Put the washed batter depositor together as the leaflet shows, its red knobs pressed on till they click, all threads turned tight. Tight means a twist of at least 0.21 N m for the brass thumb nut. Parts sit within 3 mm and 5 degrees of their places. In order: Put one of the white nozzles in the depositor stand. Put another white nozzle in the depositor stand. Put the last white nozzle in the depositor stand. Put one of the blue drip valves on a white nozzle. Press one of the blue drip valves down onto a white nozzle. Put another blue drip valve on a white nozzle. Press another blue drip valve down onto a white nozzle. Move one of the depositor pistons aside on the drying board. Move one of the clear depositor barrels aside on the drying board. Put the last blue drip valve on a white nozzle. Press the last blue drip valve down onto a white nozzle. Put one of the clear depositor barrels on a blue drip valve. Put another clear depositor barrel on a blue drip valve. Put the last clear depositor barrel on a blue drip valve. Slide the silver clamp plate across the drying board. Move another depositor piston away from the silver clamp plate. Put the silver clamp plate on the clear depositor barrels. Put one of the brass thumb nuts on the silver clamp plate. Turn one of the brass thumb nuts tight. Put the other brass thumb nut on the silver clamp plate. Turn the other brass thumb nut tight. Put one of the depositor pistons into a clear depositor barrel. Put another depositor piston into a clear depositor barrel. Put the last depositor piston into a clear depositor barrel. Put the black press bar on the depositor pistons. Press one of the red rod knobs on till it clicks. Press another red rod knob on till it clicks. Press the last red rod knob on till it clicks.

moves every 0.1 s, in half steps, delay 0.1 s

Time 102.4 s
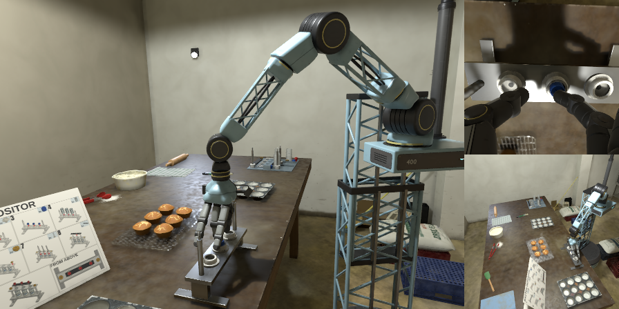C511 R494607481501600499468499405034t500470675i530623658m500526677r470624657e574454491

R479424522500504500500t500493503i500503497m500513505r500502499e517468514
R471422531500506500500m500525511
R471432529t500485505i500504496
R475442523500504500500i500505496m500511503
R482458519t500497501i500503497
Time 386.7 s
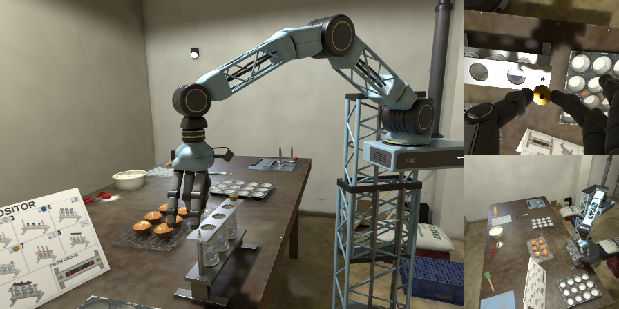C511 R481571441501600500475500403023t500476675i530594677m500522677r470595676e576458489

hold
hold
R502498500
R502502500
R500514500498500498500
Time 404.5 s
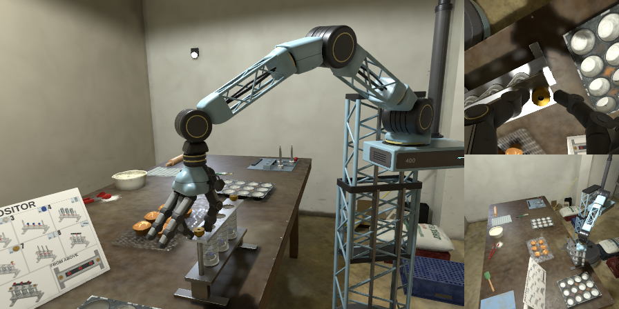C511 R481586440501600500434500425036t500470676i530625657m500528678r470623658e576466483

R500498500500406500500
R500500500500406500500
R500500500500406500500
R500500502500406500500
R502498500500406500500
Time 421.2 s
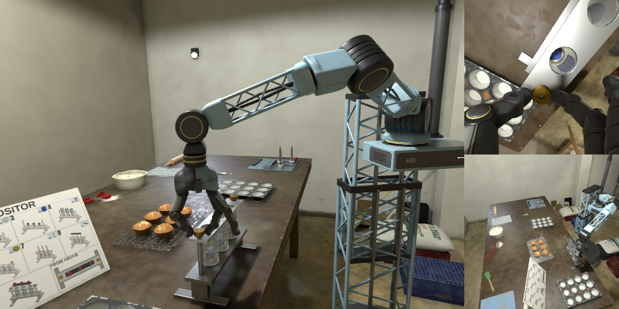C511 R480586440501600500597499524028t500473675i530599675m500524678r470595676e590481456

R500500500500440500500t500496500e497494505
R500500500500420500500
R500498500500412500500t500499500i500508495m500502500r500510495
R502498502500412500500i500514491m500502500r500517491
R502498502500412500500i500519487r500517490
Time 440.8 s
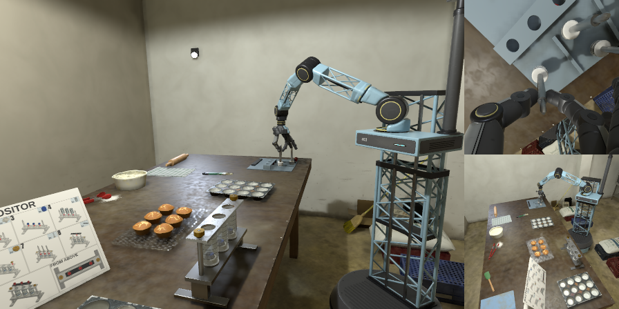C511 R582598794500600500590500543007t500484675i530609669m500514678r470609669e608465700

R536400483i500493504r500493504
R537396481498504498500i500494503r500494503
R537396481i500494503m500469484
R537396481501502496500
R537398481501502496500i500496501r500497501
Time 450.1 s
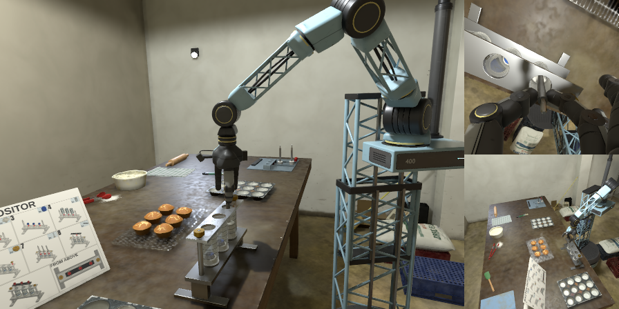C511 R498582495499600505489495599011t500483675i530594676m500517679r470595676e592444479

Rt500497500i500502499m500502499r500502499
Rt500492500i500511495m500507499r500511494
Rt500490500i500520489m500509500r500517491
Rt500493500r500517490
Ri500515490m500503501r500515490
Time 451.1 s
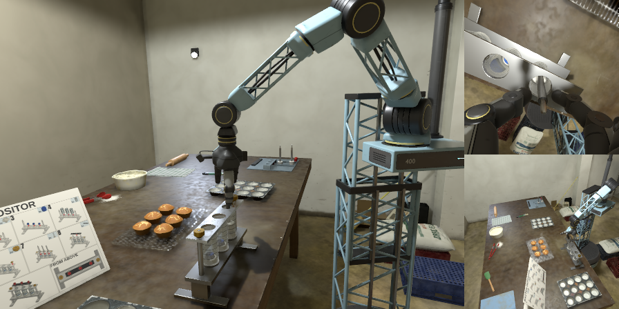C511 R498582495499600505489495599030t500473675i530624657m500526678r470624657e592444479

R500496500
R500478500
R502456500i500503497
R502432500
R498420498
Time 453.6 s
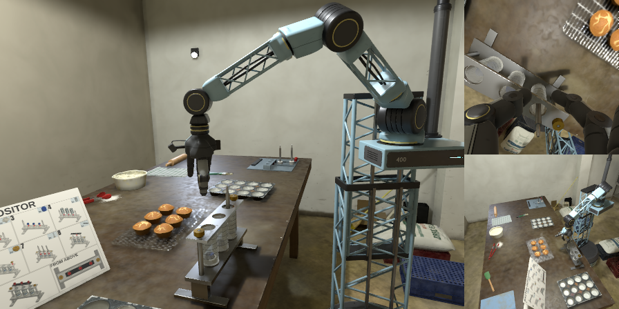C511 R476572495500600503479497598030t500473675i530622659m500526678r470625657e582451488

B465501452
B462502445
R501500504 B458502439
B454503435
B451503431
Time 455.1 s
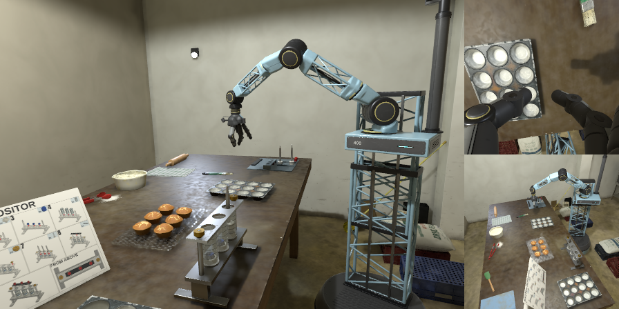C511 R507572720501600501553498585030t500473675i530622659m500526678r470625657e576452638

B450504428
B452504433
B454503437
B458503441
R499500496 B462503446
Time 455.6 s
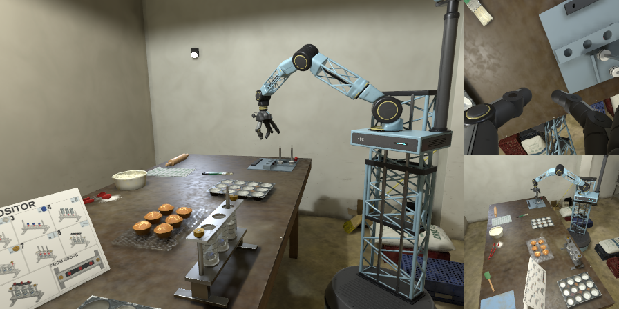C511 R554572781502600501573498568030t500473675i530622659m500526678r470625657e600452685

B466503452
B469502460
R498498498 B474502466
B479501473
R497500497 B484501479
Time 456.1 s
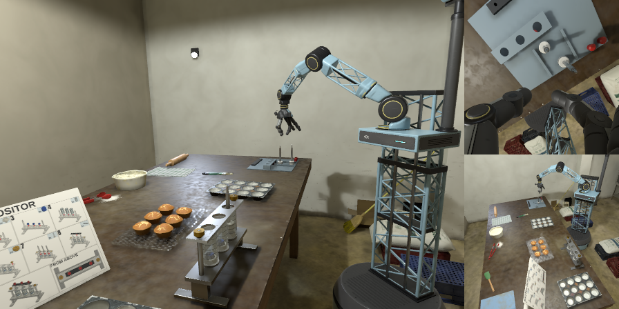C511 R593572814502600501584498554030t500473675i530622659m500526678r470625657e624451713

B488501485
R498498498 B493501491
hold
R497500497
hold
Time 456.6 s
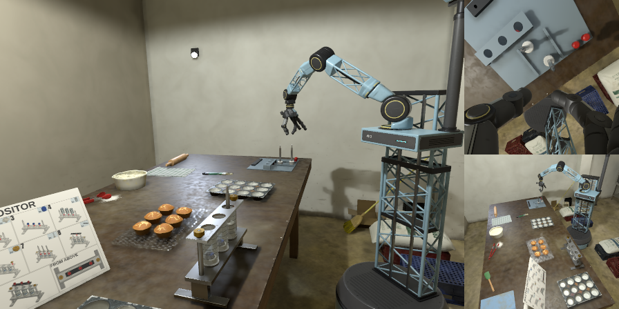C511 R601572819502600501586498552030t500473675i530622659m500526678r470625657e631451719

hold
hold
hold
hold
R485510505500496500500 B500500500
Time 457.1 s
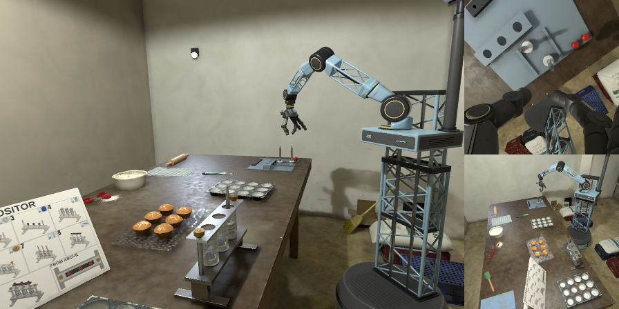C511 R602572819502600501586498551030t500473675i530622659m500526678r470625657e631451719

R466524513500490500500
R449540520498484502500
R438546524498482502500
R440550522500482502500
R449548518500486502500
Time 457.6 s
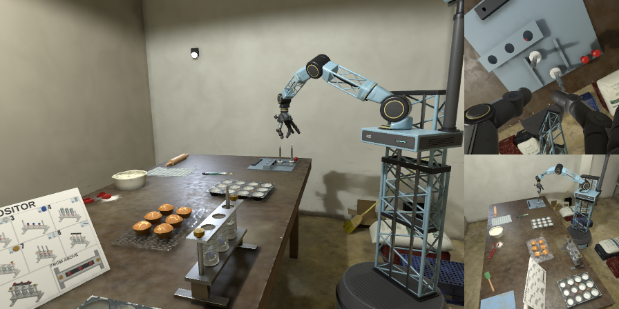C511 R589582824502600500578499562030t500473675i530622659m500526678r470625657e627464726

R467544511500490502500
R486536507502496502500
R498520502
hold
hold
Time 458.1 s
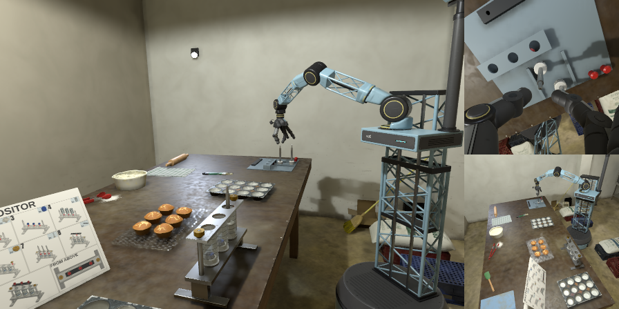C511 R584590826501600500575500566030t500473675i530622659m500526678r470625657e625471730

hold
R500520500
R500540498
R498558498
R498560498
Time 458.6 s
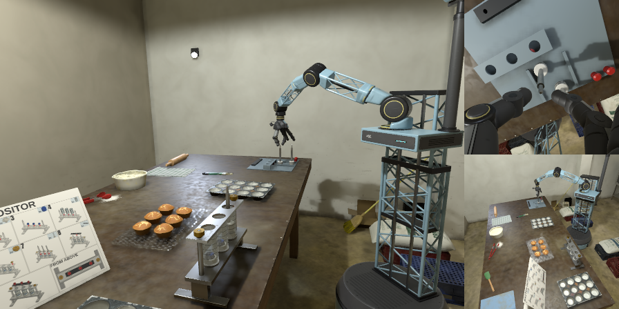C511 R584597826501600500575500566030t500473675i530622659m500526678r470625657e624475731

R500552498
R500538500
R500522500
hold
hold
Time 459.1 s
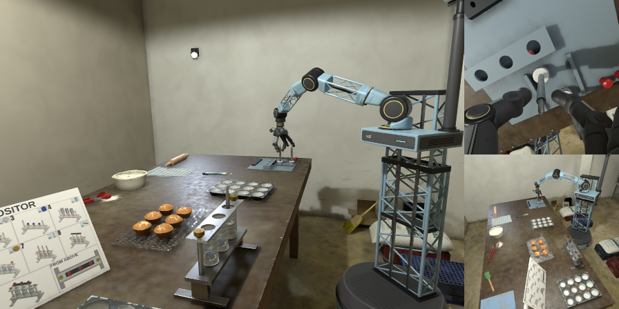C511 R584606826501600500575500566030t500473675i530622659m500526678r470625657e623480733

hold
Rt500503501i500503498m500496500
Rt500504501m500494500
Rt500504500
Rt500506500m500494500
Rt500506500m500494500
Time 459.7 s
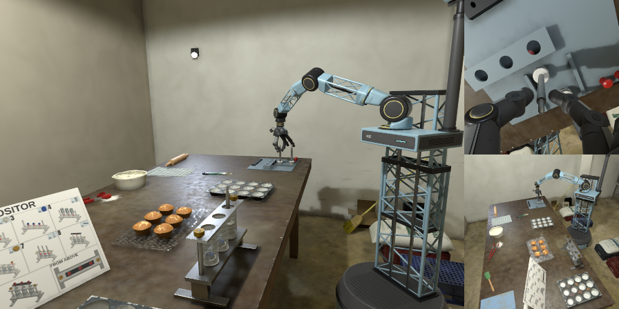C511 R584606826501600500575500566021t500476676i530624657m500520678r470625657e623479733

Rt500505500m500494500
Rt500506500m500494500
Rt500503500m500499500
Rt500508497i500497502m500488495r500497502
Rt500515493i500493506m500476488r500493506
Rt500520490i500492506m500468483r500493506
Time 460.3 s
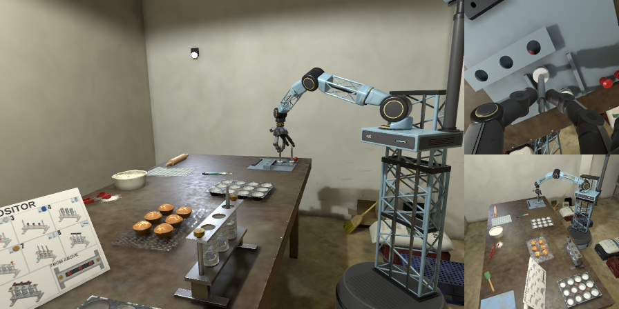C511 R584606826501600500575500566010t500482676i530624658m500515679r470624658e623479732

Ri500492506r500492506
R500488498t500520491i500492506m500468483r500492506
R500468498t500519491i500492505r500492506
R505444497i500492505r500492505
R512424492i500492505r500492505
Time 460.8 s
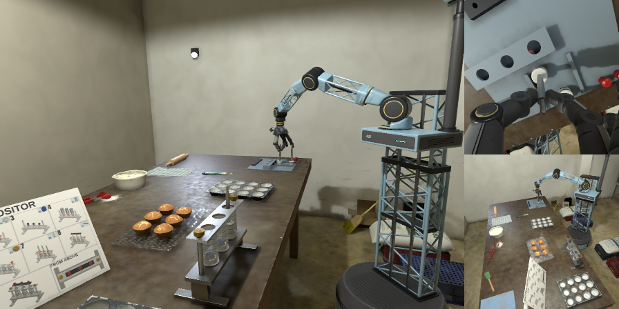C511 R584603826501600500575500566007t500484675i530611667m500514678r470612667e623478732

R521410488i500492504r500492505
R528400483500500498500i500492504r500492505
R535396479501502496500i500493504
R538396475
R538396477i500496503
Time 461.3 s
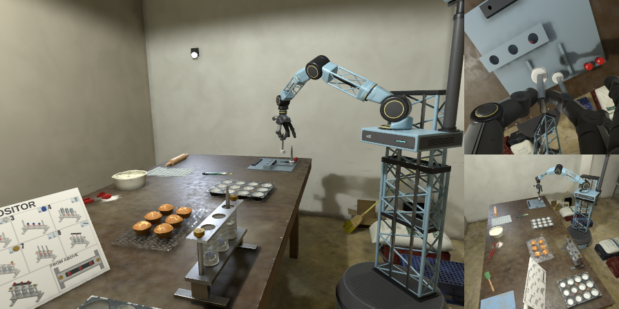C511 R591577821501600501576498565007t500484675i530599674m500514678r470600675e629456722

R539398480501500496500
R535404479
R529414480501502496500
R524432485
R519450490
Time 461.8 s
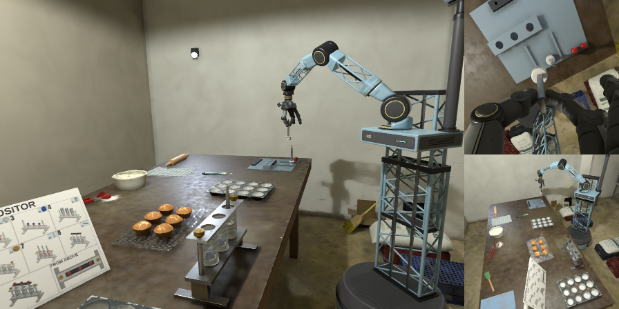C511 R599554816503600502576496565007t500484675i530596676m500514678r470599675e635443714

R511470494
hold
R500498498
hold
hold
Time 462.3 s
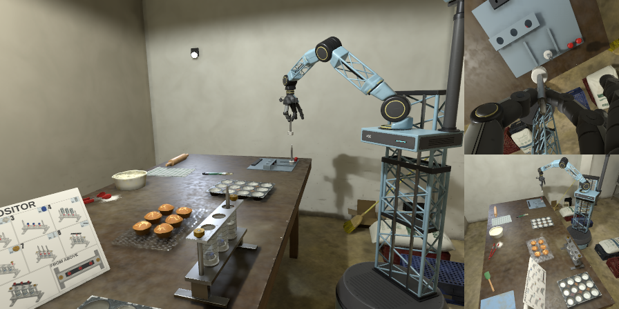C511 R602547815504600502576496564007t500484675i530596676m500514678r470599675e638439711

B501500502
B504500506
B509500513
B515500520
B520500527
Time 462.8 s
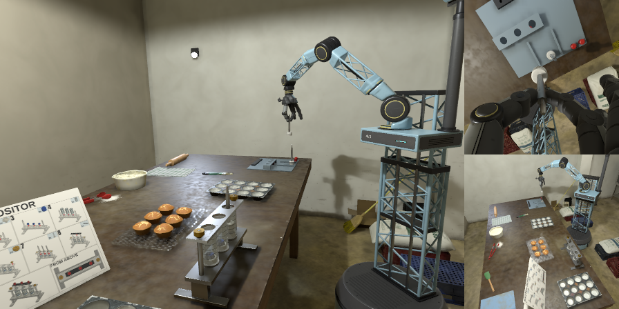C511 R595547811503600502575496567007t500484675i530596676m500514678r470599675e633439706

R497498497 B524501533
B528501540
B533501545
R498500498 B537502551
B541502558
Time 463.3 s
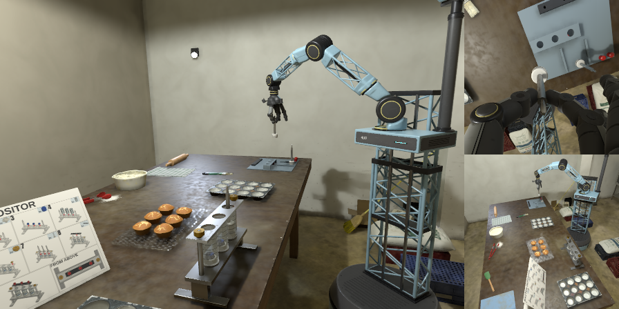C511 R562547783503600502564496577007t500484675i530596676m500514678r470599675e613439684

B544502563
B547503567
R500498498 B549503572
R499498496502498500500 B551504574
B553504576
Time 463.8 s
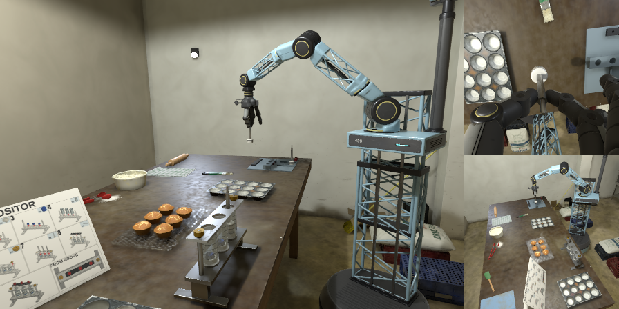C511 R520547733503600503546496589007t500484675i530595676m500514678r470599675e593439652

R501498496 B555504578
B556504578
B556504581
B555505580
B555505580
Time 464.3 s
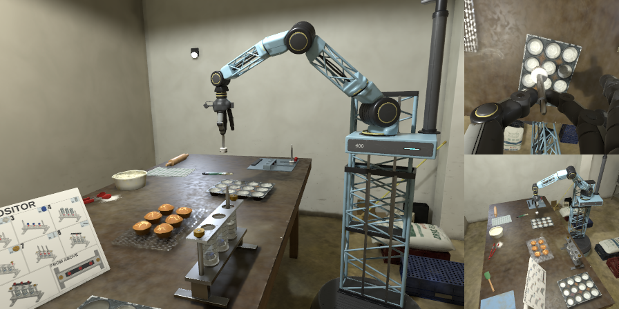C511 R483547655501600504517496598007t500484675i530595676m500514678r470599675e577439598

B554504577
B553504574
B551504573
B549504570
B546504565
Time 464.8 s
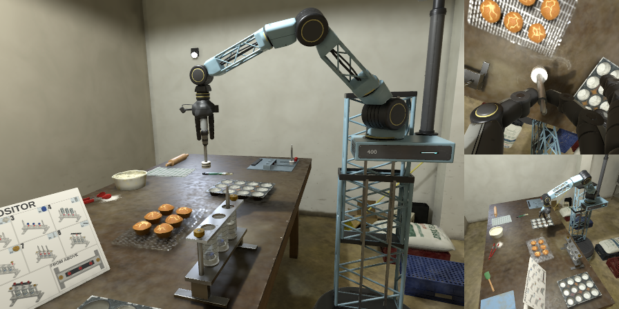C511 R470547571500600504488496599007t500484675i530595676m500514678r470599675e577439544

R502498502 B543503560
B539503554
R501498504 B535503549
B531502543
R501498504 B527502534
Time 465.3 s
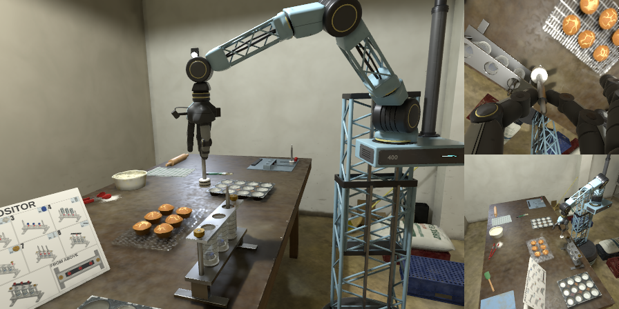C511 R478547504499600505465495594007t500484675i530595676m500514678r470599675e589439502

B523501528
R499498504498502500500 B518501522
B513501516
R499498504 B508501511
hold
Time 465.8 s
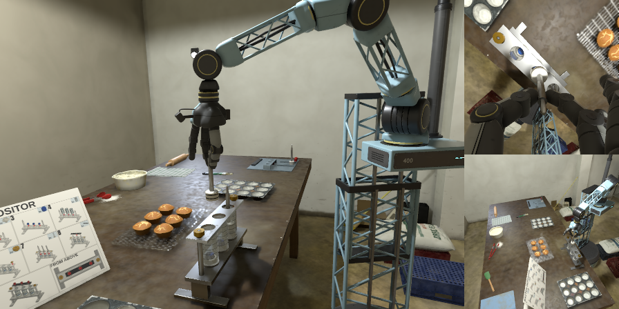C511 R487547473499600504456496590007t500484675i530595676m500514678r470599675e597439483

hold
hold
hold
hold
hold
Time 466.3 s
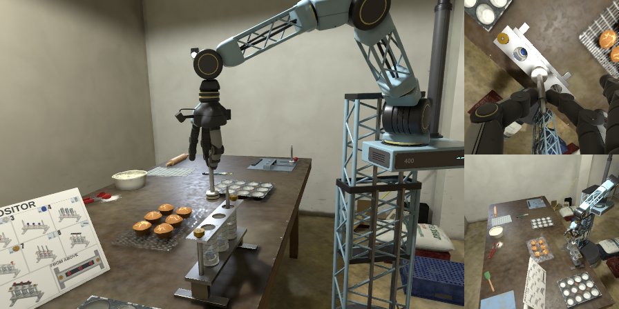C511 R488547472499600504456496590007t500484675i530595676m500514678r470599675e597439482

hold
hold
R507512506 B500500500
R514524511
R517536514502500500500
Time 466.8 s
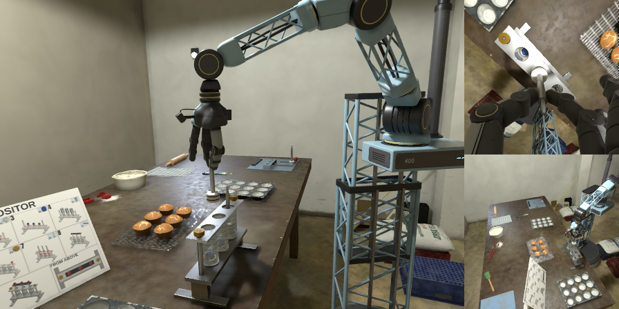C511 R488548472499600504456496590007t500484675i530595676m500514678r470599675e598438482

R518538512
R512536509
R505526505
R502514502
hold
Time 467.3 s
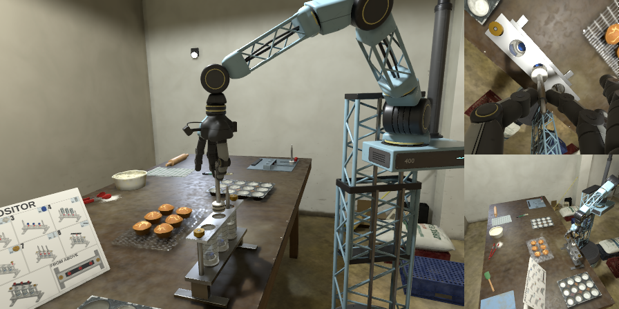C511 R492557475498600505456495590007t500484675i530595676m500514678r470599675e598439481

hold
hold
R500510500
R500520500
R500524500502502500500
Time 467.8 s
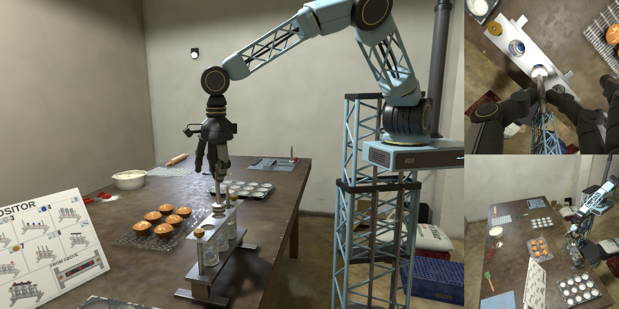C511 R492558475498600505456495590007t500484675i530595676m500514678r470599675e598439481

R500518502
R502516500
R500514500
R500508500
R500502500
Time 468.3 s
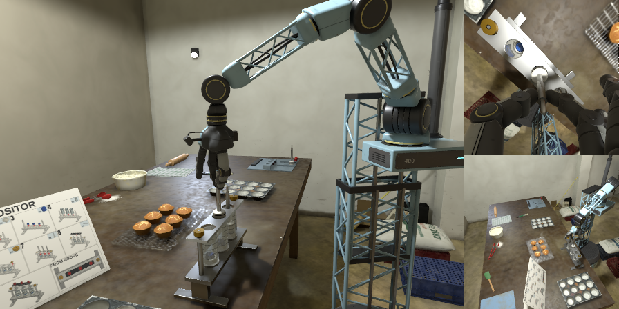C511 R492564475498600505456494590007t500484675i530595676m500514678r470599675e596442479

hold
hold
R500518500
R500538500
R500550500
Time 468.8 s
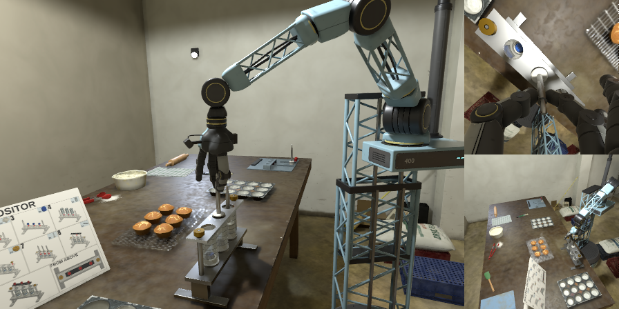C511 R492567475498600505456494590007t500484675i530595676m500514678r470599675e596443479

R500552500
R502550500
R502544500t500518492i500499500m500467482
R502534500
R502524500
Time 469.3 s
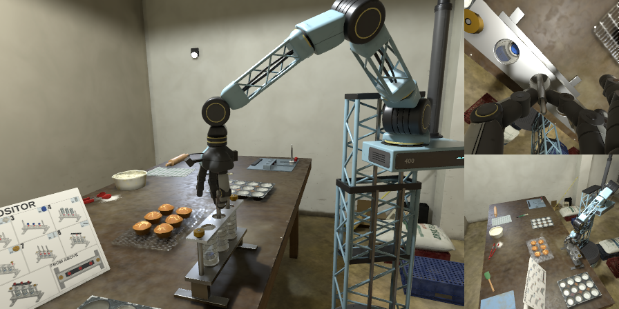C511 R492580475498600506456494590007t500484675i530595677m500514678r470599675e591448477

R500512500
R500502500
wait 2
Rt500514495m500474488
Rt500505499m500491497
Rt500499500m500500501
Rm500501500
Rt500499499
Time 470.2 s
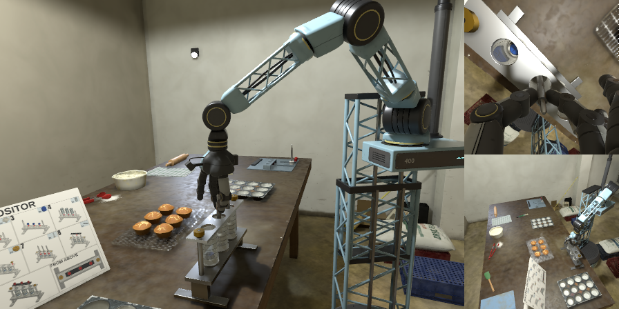C511 R492582475498600505456494590010t500482676i530594676m500516679r470599675e591450476

Rm500500499
Rt500497500m500502499
Rt500493500i500510495m500507499r500509495
Rt500489500i500517491m500510499r500515491
Rt500493500i500517490m500507500r500518488
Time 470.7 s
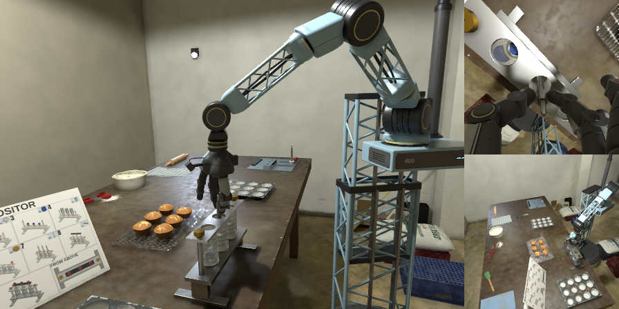C511 R492582475498600505456494590020t500477675i530600674m500520678r470604673e590450476

Ri500516489r500515489
Ri500514489r500509493
Ri500511492r500507494
hold
Ri500503498r500503497
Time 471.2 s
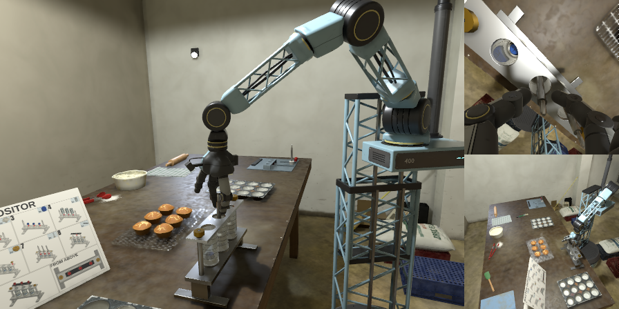C511 R492582475498600505456494590030t500472675i530623658m500525678r470622659e590450476

hold
R500496500
R500480500r500504497
R500458500
R498436502r500502498
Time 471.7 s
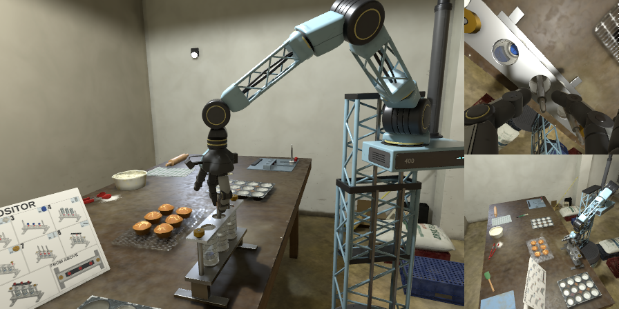C511 R492579475498600505457494590030t500472675i530624658m500525678r470623658e591449477

R491424502498498500500
R477430503
R462446504498498498500
R461466502
R467480503496500499500i500501499
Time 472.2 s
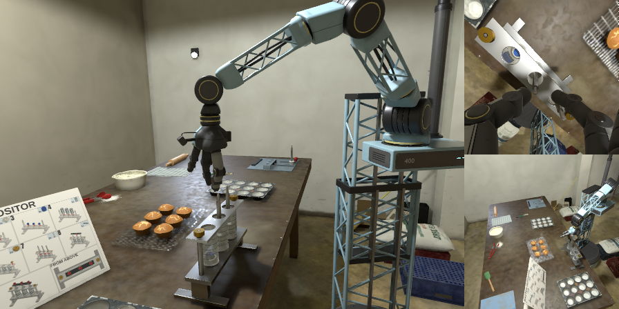C511 R486562475499600504455496589030t500472675i530624658m500525678r470624657e592444481

R481490502
hold
hold
hold
hold
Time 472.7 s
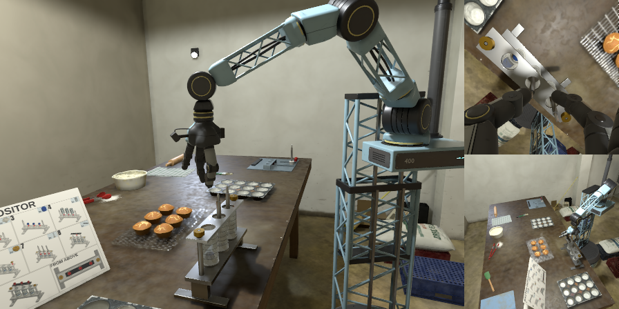C511 R482561476499600503455497589030t500472675i530623658m500525678r470624657e590446482

Ri500502498 B498500496
B493500490
B487500483
B482500476
R499500504 B478501470
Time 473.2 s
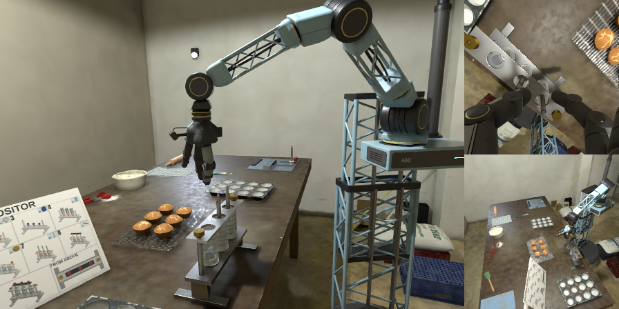C511 R479561486499600503459497591030t500472675i530623659m500525678r470624657e587446487

R500500502 B474501463
B469501458
B464501452
R501498504500500500500 B460502445
B457502438
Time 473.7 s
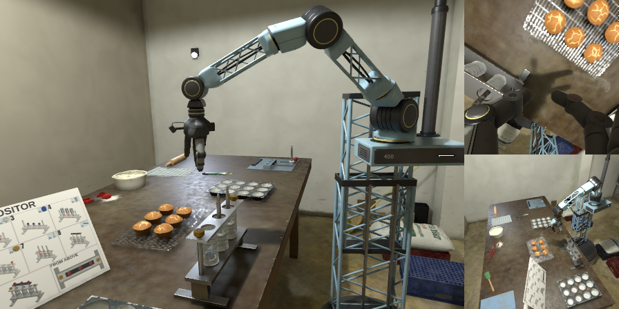C511 R469561533499600503474497596030t500472675i530623659m500525678r470624657e577446514

B454503435
B451503431
R502498502 B448503428
B446504425
B445504421
